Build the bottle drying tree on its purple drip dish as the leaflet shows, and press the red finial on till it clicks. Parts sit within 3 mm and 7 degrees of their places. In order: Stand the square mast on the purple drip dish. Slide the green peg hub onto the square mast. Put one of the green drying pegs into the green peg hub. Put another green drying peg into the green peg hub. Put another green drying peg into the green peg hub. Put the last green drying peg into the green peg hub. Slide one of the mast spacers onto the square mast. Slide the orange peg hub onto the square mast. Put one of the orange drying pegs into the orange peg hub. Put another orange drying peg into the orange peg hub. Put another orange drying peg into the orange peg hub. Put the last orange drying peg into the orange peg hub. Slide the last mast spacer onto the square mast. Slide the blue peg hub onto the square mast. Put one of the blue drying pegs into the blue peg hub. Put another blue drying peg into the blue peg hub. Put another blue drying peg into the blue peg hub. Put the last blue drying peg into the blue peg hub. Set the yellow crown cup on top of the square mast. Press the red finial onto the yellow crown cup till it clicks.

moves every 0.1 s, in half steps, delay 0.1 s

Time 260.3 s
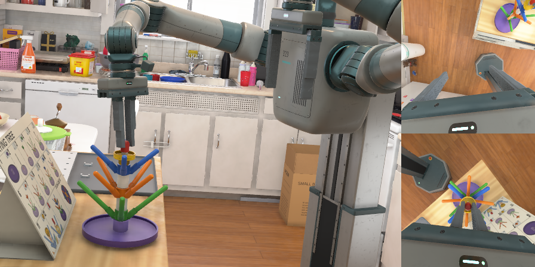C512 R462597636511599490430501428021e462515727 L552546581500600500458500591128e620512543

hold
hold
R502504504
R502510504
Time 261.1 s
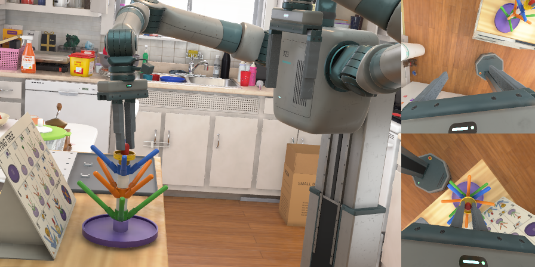C512 R462600636511599490430501428021e462516726 L552546580500600500458500591128e620512543

hold
hold
hold
R502498504500500500520
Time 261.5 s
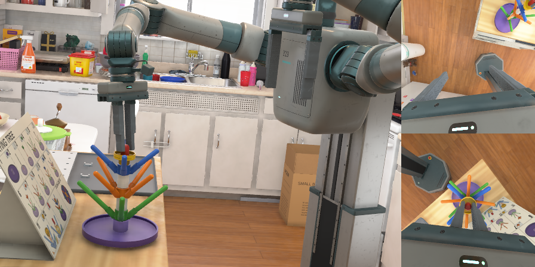C512 R462600636511599490430501428021e462517726 L552546580500600500458500591128e620512543

hold
hold
hold
R500494503
R500472503
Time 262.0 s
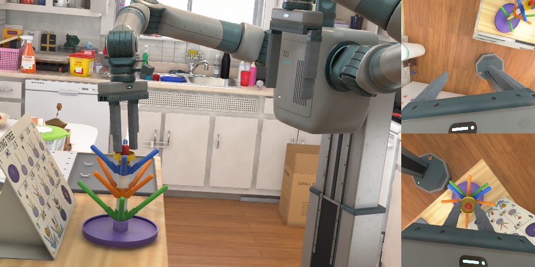C512 R462600636511599490430501428041e462517726 L552546580500600500458500591128e620512543

R502446504
R504420520e505458515
R508410539e504448535
R513416570e499446565
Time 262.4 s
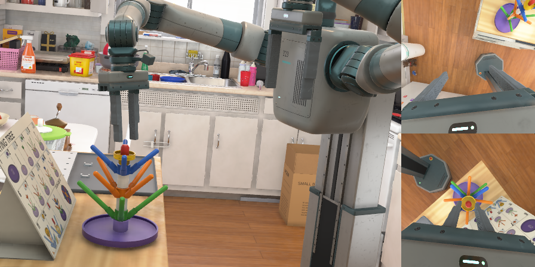C512 R462592637511599490430501428041e462513727 L552546580500600500458500591128e620512543

R518434598e495454591
R524456622
R524470633
R525480639
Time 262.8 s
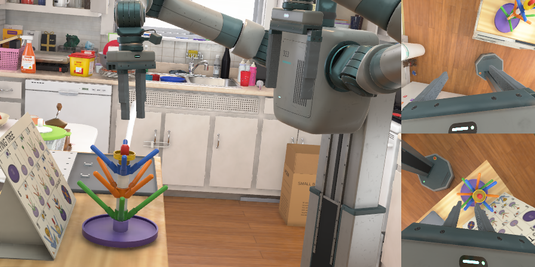C512 R465581652510599490430500428041e461505741 L552546581500600500458500591128e620512543

R525484639e503490627
R526486632e508492621
R524488619e512494608
R519490597
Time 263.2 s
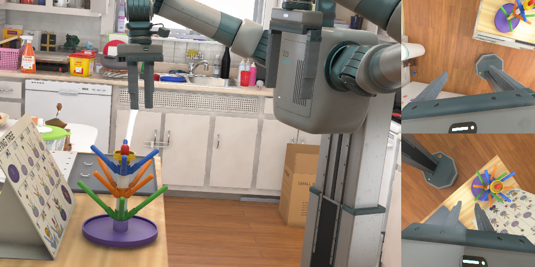C512 R468578674510599489430500428041e461502763 L552546581500600500458500591128e620512543

R513494573
R509496545
hold
hold
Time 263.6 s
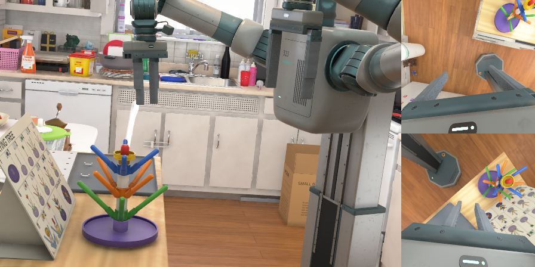C512 R470578685511599490430500428041e463502776 L552546581500600500458500591128e620512543

hold
hold
hold
hold
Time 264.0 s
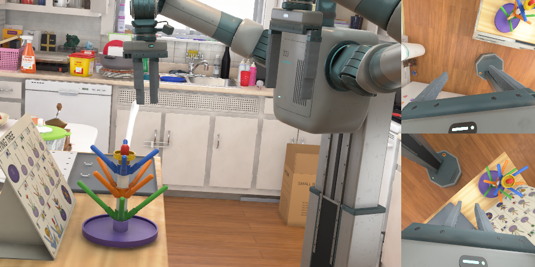C512 R470577685511599490430501428041e463502777 L552546580500600500458500591128e620512543

hold
hold
hold
hold
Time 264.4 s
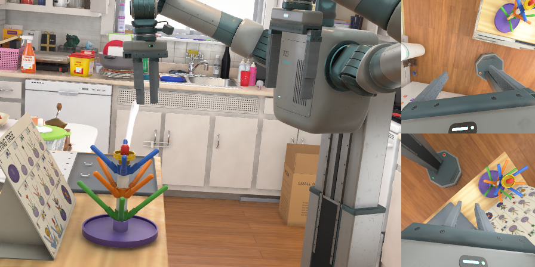C512 R470577685511599490430501428041e463502777 L552546581500600500458500591128e620512543

hold
hold
hold
hold
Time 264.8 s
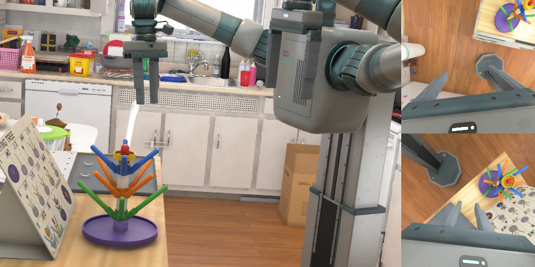C512 R470577685511599490430501428041e463502777 L552546581500600500458500591128e620512543

done
